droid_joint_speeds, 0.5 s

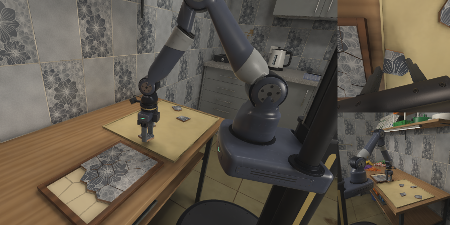R joints 2 49 100 -1 31 5, 462 -12 53, 0 -1 -100, -10 -99 1, 56. Torso joints 525. Base. Camera 277 659 479, 14 -90 -41, -98 -19 8

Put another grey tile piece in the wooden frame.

[-0.30, 0.07, -0.34, 0.01, 0.28, 0.98, 0.54, 0.000, 0.000, 0.000, 0.000]
